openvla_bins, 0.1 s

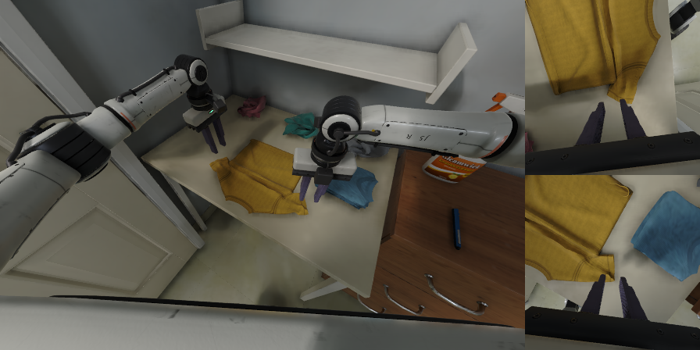R 136 62 508, 1 61 79, 99 11 -9, 30. L -162 -106 641, 5 59 81, -56 69 -46, 34. Base. Head 3 52. Camera 1309, 0 -62 -78

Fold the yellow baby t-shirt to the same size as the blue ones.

128 123 131 129 130 130 61 131 125 128 130 123 118 67 128 128 128 128 128
